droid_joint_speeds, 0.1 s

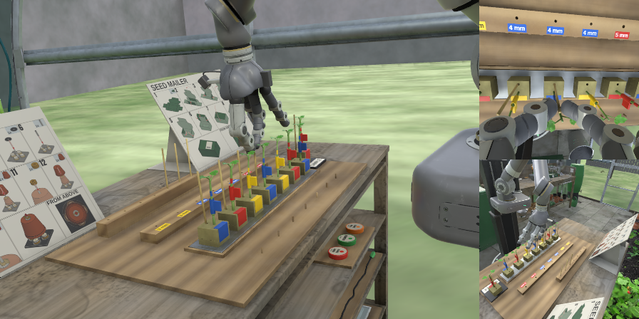R joints -36 35 -53 106 9 61 37, 582 -83 156, 1 -14 -99, 17 -97 14, 3, tips 0 -14 176, 30 108 170, 0 12 178, -30 115 166. Torso joints 813. Camera -17 679 381, 62 -74 -26, -78 -62 -8

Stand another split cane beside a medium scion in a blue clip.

[0.00, 0.00, 0.00, 0.00, 0.00, 0.00, 0.00, 0.91, 0.000, -0.027, 0.001, 0.000, 0.051, -0.042, 0.000, 0.029, -0.001, 0.000, 0.025, -0.018, 0.000]
